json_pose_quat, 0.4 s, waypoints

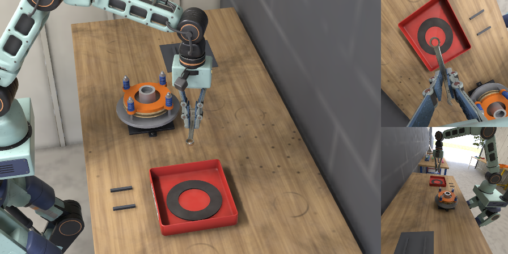R 533 -173 201, -1 0 -100, -96 27 1, 12. Base. Camera 288 -1453 1231, 14 76 -63, 98 -19 -1
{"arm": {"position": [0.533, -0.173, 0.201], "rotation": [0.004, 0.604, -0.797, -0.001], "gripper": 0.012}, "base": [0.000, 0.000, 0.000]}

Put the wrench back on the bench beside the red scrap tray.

{"arm": {"rotation": [0.004, 0.604, -0.797, -0.002], "gripper": 0.000}, "base": [0.044, -0.061, -0.001]}
